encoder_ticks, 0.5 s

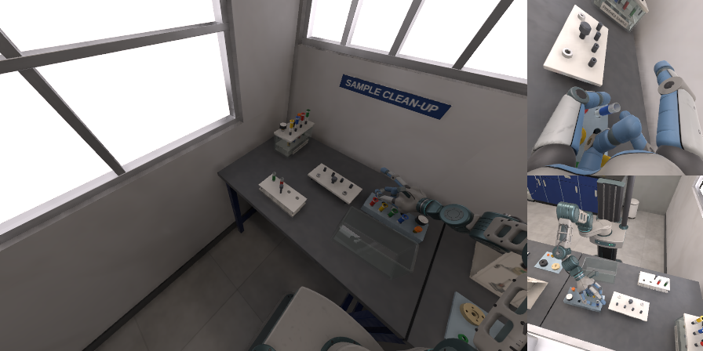R joints 45 -47 44 98 -43 -2 49, 690 126 104, 45 70 -56, 84 -54 0, 29, tips 0 -24 157, 94 0 158, 0 24 157, 24 0 98. Torso joints 584. Base. Camera -2 215 733, 49 44 -76, 67 -74 0
2565,1513,2549,3169,1555,2029,2608,29,0,-24,157,94,0,158,0,24,157,24,0,98,584,0,0,2048

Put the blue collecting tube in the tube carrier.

2564,1514,2558,3169,1555,2023,2601,26,0,-19,157,93,0,157,0,19,157,23,0,98,584,0,0,2048
